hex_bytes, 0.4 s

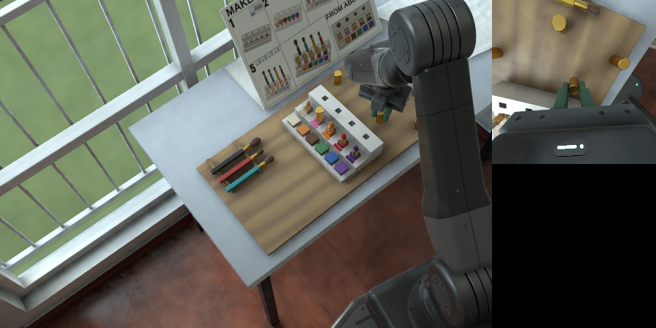R 217 1193 764, 1 100 0, 87 -1 -50, 20. Base. Camera 1251, -9 88 47, 99 10 0

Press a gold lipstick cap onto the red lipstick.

56B6D351D8197F0744FFF800800800
